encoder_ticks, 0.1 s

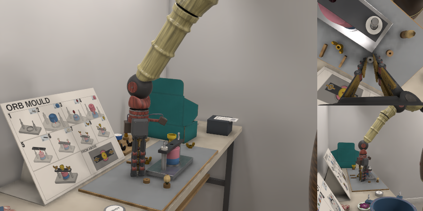R joints -24 59 24 63 1 34 -44, 666 281 850, 0 1 -100, -92 40 0, 20. Torso joints 417. Camera -197 811 1259, 80 -57 -19, -57 -82 4
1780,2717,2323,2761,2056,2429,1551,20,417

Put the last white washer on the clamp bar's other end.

1780,2703,2324,2771,2056,2432,1550,15,417
